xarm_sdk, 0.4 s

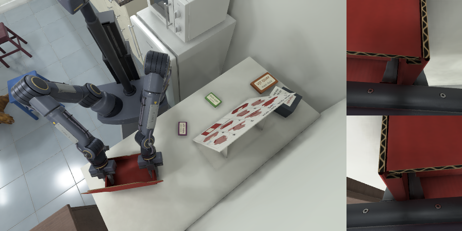R 537 -139 22, 56 -4 -83, 7 100 0, 12. L 552 85 23, 57 -4 -82, 6 100 0, 16. Base. Camera 670 210 920, -41 3 -91, 21 97 -6
right.set_servo_cartesian([537.1, -139.3, 21.8, -179.9, 33.9, 176.0])
right.set_gripper_position(92)
left.set_servo_cartesian([552.2, 84.7, 23.4, -179.9, 35.0, 176.5])
left.set_gripper_position(126)
base.move(0.0, 0.0, 0.0)

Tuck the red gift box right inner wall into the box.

right.set_servo_cartesian([537.3, -139.5, 18.5, -179.8, 35.9, 176.0])
right.set_gripper_position(189)
left.set_servo_cartesian([554.2, 85.2, 18.3, -180.1, 36.0, 176.5])
left.set_gripper_position(188)
base.move(0.1, -0.1, 0.0)
